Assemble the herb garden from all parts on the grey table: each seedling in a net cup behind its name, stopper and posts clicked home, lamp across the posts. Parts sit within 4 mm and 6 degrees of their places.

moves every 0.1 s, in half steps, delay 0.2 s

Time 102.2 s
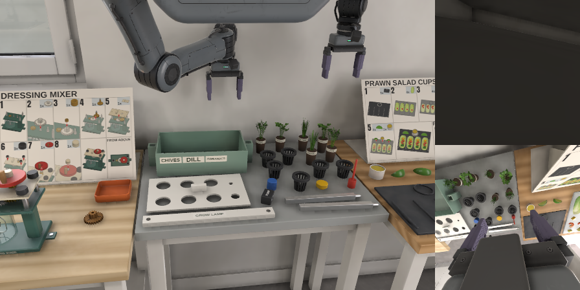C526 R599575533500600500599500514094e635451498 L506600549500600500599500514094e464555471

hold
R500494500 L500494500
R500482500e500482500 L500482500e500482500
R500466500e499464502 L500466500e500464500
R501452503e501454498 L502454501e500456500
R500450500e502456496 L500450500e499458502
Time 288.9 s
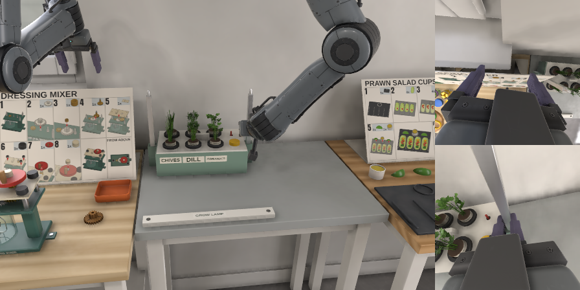C526 R527622530490547588599500511015e568532436 L392572529499594534600500502094e393543426

R501510498
R501504498
R501500498
R501498498
hold
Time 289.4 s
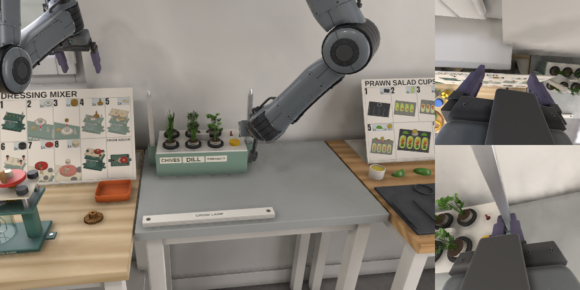C526 R527622530491548587599500511015e569532436 L392572529499594534600500502094e392544426

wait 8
R501500498
hold
hold
R501500498498500499515
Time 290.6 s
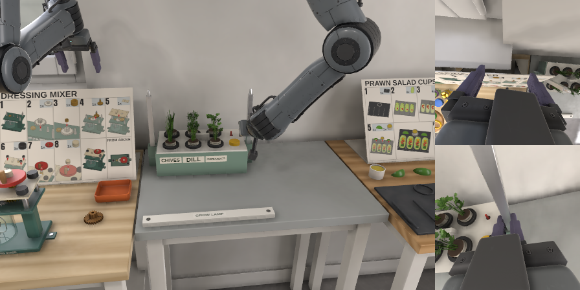C526 R527622530491549587599500511015e569532436 L392572529499594534600500502094e392543426

hold
hold
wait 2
R500502500
R502496492
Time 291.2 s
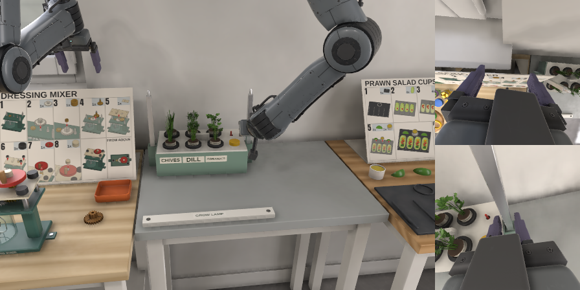C526 R528622530491549587599499511030e570531436 L392572529499594534600500502094e392543426

R503488479
R507478457
R505464436e532468468
R496456421e532464464
R482452419
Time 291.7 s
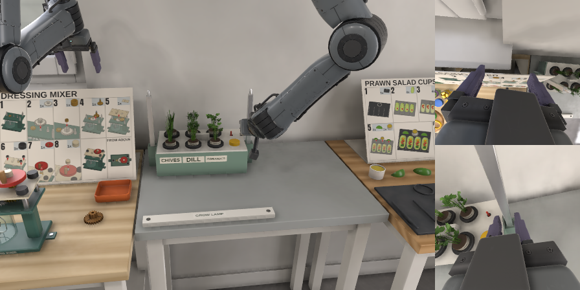C526 R528619523491550586599499511030e574527431 L392572529499594534600500502094e392544426

R457458425
R432466442
R412476462502500501506
R403486477
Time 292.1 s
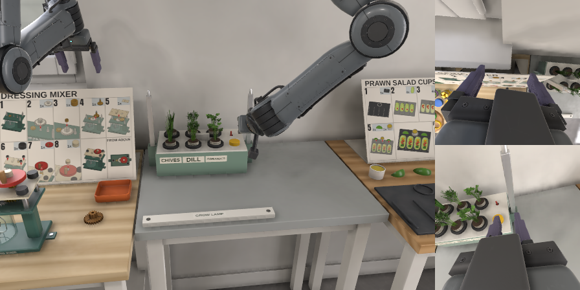C526 R522609506491550586599499511030e575523422 L392572529499594534600500502094e392544426

R398492487
R396494492e428540489
R396494492e425538492
R398496493e420532492
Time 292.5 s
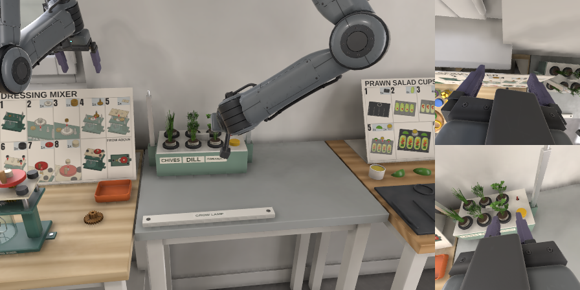C526 R500606501491549586599500511036e561530418 L392572529499594534600500502094e392544426

R399496491e416528492
R399494491e415524494
R398496493e411522497
R396498496e409518502
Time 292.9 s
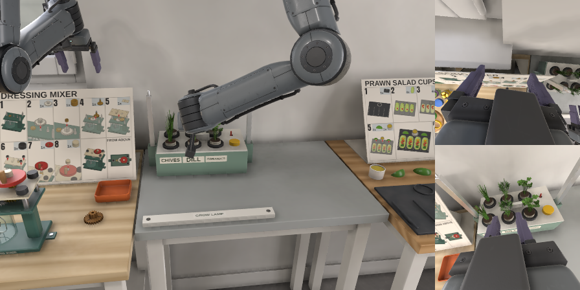C526 R478605500491549587599499511036e542537416 L392572529499594534600500502094e392543426

R402504508e408516513
R411514525e411516525
R431524541
R456526548
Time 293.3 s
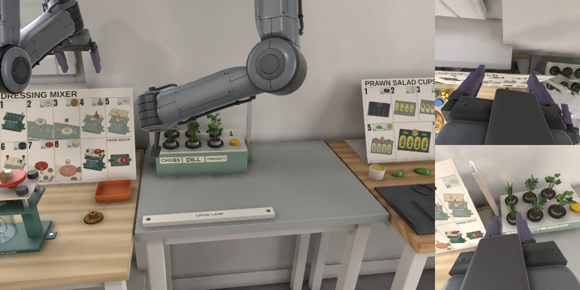C526 R456605501491549587599500511036e522540419 L392572529499594534600500502094e392543426

R479524541
R491518529
R497510516
hold
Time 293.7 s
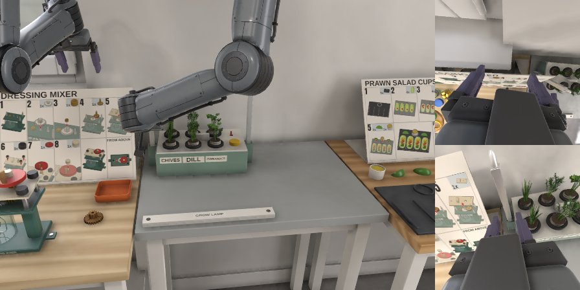C526 R447611510491549587599499511036e514542426 L392572529499594534600500502094e392544426

hold
R500500500
hold
hold
hold
